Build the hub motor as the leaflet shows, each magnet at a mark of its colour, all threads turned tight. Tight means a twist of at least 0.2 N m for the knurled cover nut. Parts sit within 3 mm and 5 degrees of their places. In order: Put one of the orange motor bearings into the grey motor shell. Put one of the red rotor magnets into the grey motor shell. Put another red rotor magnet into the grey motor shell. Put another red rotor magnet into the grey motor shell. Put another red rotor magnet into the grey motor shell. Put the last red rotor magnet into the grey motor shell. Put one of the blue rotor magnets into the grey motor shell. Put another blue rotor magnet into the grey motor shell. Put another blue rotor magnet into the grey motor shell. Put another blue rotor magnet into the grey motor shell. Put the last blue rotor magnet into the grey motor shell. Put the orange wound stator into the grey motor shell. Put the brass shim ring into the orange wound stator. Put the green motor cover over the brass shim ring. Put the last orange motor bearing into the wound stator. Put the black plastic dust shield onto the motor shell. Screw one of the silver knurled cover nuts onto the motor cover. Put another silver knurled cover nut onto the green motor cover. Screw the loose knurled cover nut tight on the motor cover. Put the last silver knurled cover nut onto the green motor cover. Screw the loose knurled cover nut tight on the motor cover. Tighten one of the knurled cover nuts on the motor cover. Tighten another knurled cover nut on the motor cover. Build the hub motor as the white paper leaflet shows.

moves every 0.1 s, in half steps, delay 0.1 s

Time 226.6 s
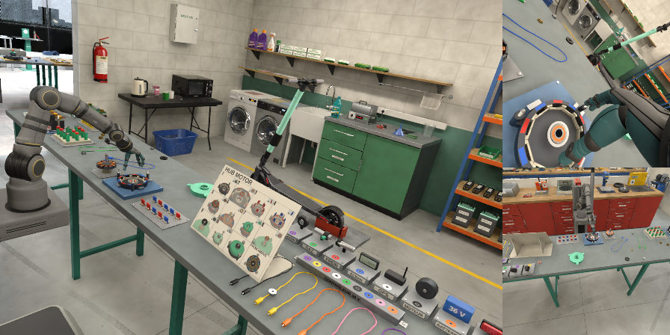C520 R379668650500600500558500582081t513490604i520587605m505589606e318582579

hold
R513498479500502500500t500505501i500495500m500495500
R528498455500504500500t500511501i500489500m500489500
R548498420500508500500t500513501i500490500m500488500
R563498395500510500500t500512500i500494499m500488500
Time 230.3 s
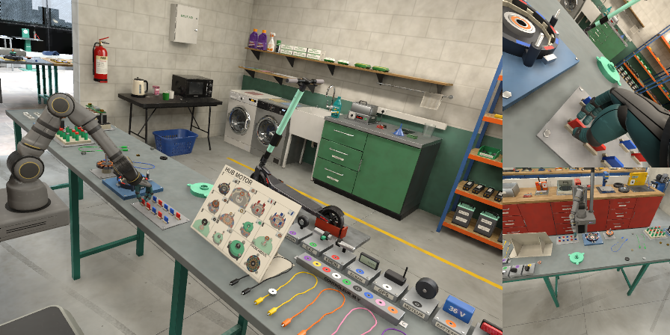C520 R405688606500600500568500573013t513527604i520552606m505552605e336585573

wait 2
Rt500504500i500493499m500495500
hold
Rt500504500i500494500m500495500
Rt500504500i500495500m500495500
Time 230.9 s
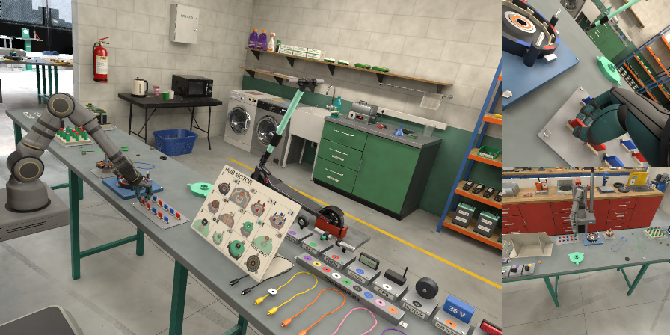C520 R405688606500600500568500573005t513529604i520546605m505548605e336585573

Rt500504500i500498500m500495500
Rt500501500m500499500
Rt501508497i499495498m499497498
Rt502516494i498492497m499494496
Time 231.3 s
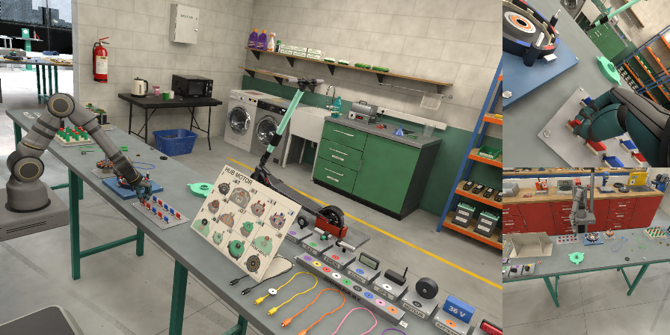C520 R405688606500600500568499573003t513530605i520545606m506546606e336585573

Rt502520491i497489495m499491495
hold
Rt502519492i497489495
R500498500m500491495
